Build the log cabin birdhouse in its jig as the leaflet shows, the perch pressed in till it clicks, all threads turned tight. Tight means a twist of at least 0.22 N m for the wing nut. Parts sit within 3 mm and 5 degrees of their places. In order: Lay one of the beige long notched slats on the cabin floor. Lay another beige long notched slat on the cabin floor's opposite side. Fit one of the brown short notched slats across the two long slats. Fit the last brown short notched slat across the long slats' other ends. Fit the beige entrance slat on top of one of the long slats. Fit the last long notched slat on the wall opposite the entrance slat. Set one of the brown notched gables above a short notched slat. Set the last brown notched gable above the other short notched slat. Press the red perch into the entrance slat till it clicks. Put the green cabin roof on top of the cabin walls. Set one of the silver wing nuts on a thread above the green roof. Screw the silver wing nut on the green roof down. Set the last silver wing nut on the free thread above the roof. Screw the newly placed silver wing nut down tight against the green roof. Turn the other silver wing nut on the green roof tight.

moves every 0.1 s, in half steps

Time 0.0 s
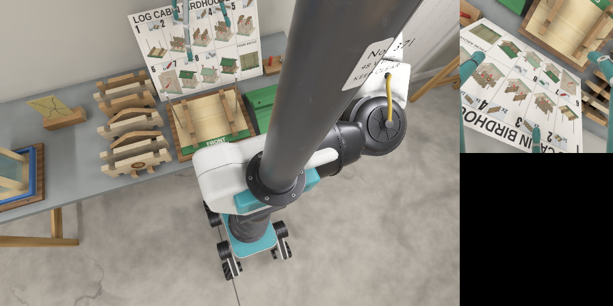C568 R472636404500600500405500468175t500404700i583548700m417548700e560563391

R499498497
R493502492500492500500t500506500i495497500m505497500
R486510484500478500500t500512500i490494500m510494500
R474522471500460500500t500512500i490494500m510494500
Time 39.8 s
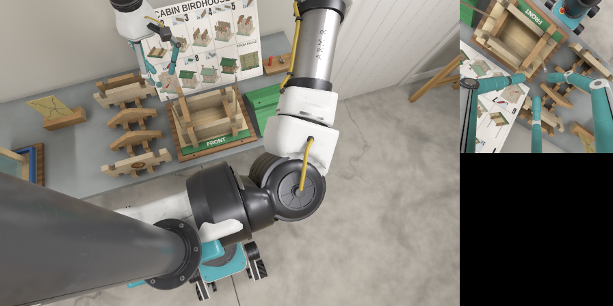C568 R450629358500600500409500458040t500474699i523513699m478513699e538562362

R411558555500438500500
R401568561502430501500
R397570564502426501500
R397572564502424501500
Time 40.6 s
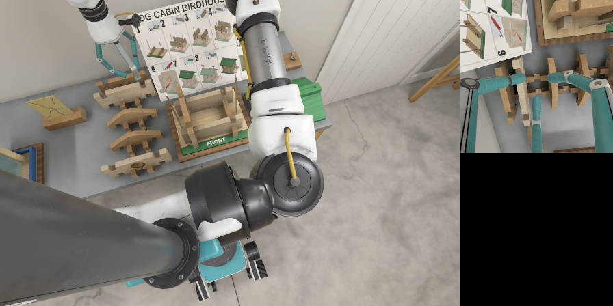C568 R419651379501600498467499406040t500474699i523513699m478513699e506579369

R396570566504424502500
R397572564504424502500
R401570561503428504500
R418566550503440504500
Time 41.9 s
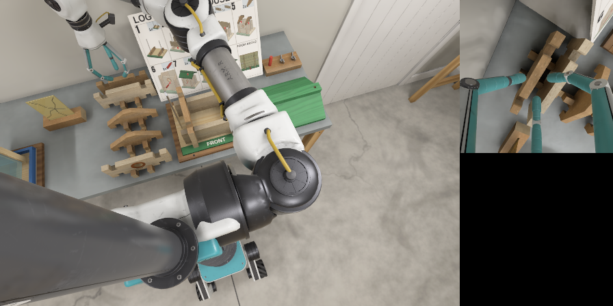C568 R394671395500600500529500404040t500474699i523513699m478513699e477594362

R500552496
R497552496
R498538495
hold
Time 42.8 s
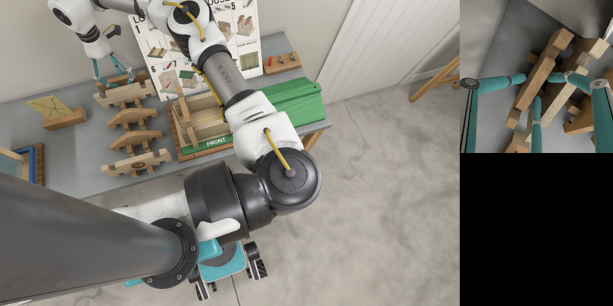C568 R394680395500600500529500404040t500474699i523513699m478513699e477599363

Rt500511500i491494500m509494500
Rt500512500i490494500m510494500
Rt500501500i498499500m501499500
Rt500509496i488492495m511493495
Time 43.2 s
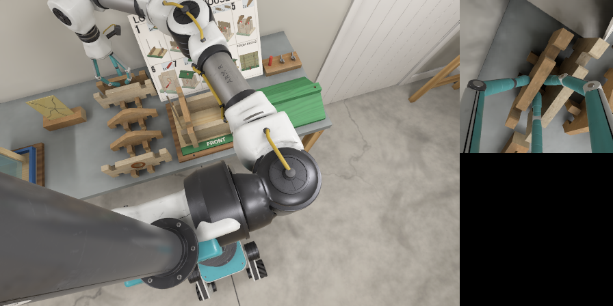C568 R394680395500600500529500404023t500482700i515510700m485510700e477599363

Rt500520491i477485488m522485489
Rt500527489i471481485m529481485
Rt500527489i480482489m520482490
R500480496t500530489i484480491m516481491
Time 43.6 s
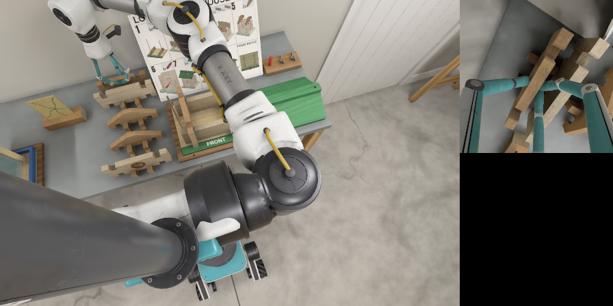C568 R394681395500600500529500404011t500483698i504508695m495508695e477599363

R502452496t500527490i485479491m515480491
R504412497i486478491m514479491
R506374496500498500500i478482488m522483488
R508348493500496500500
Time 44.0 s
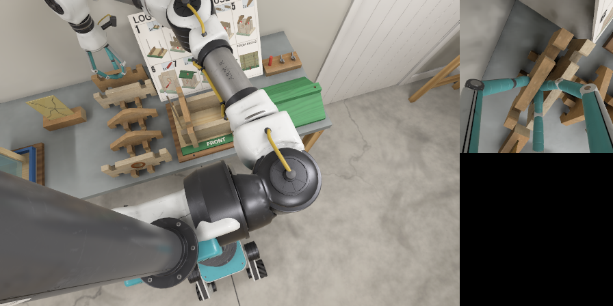C568 R394669395500600500529500404010t500483698i504507696m495507696e479593363

R511334492500494500500
R511330492500494500500
R513330493500494500500
R514332491498494499500
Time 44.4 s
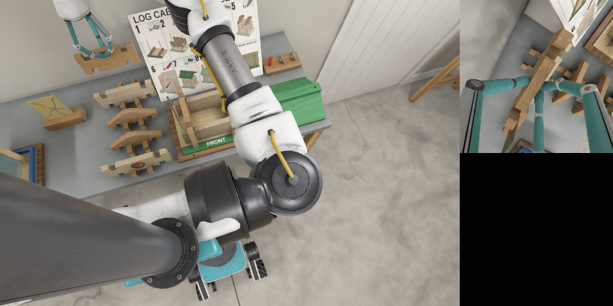C568 R396643395499600500532501405011t500483698i503508696m496508696e480580361

R515334492499492497500
R529358488501486498500
R551396484501476498500
R584448480500464500500e596466527
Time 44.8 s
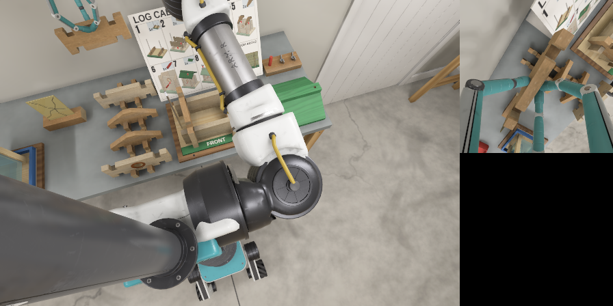C568 R400619393500600500539501408011t500483698i503508696m496508696e480568358

R617498479500450500500
R639534479500442500500
R651554477498436499500
R653560478498434499500
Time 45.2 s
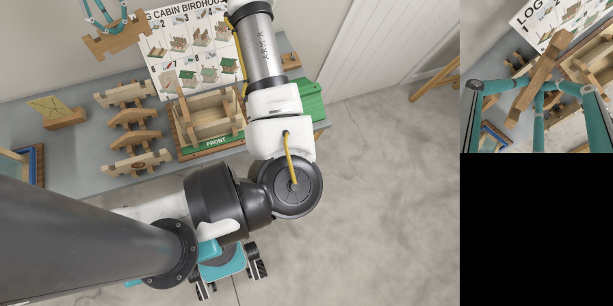C568 R418620391500600501561501421011t500483698i503508696m496508696e506568365

R653560478498434499500
R652560475498434499500
R651562472499434497500i479481487m521482488
R650560467499434497500
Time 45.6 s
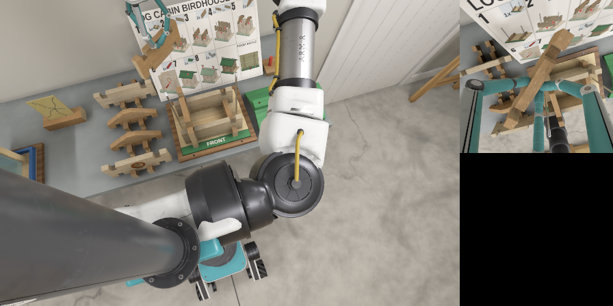C568 R447632387499600501588501453011t500483698i503508696m496508696e533575368

R648560461499434497500e652546475
R646560452498434499500
R643562441498434499500
R637560431498434499500
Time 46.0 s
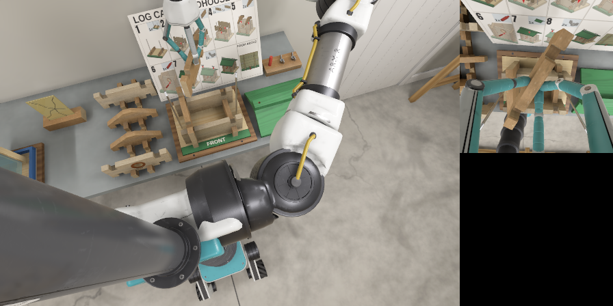C568 R468641382499600501599501484010t500483698i503508696m496508696e557583363

R631560421499434497500
R612558418499442497500
R587554428499454497500
R554540447499470497500
